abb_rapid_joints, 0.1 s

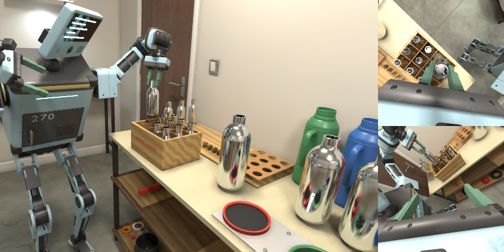R joints 149 58 -88 107 -27 62 -10, 437 -123 392, -6 88 -48, 84 -22 -50, 110. L joints 35 128 17 107 146 -80 -44, 410 342 353, 14 -30 -94, -92 -40 0, 31. Torso joints 336. Base. Camera 1337 -351 542, -66 68 -32, 70 71 8
T_ROB_R: MoveAbsJ [149.0,57.9,-88.1,107.1,-27.4,61.8,-9.7], vmax, fine, tool0;
T_ROB_R: g_MoveTo 110.0;
T_ROB_L: MoveAbsJ [35.0,128.5,16.8,106.9,145.8,-80.4,-43.6], vmax, fine, tool0;
T_ROB_L: g_MoveTo 31.5;
Set_torso [335.9];
Set_base [0.0,0.0,0.0];

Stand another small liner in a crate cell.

T_ROB_R: MoveAbsJ [149.1,57.9,-88.1,107.2,-27.4,61.8,-9.7], vmax, fine, tool0;
T_ROB_L: MoveAbsJ [33.1,127.4,16.6,110.4,144.3,-76.0,-42.5], vmax, fine, tool0;
T_ROB_L: g_MoveTo 20.0;
Set_base [0.1,-0.1,0.0];
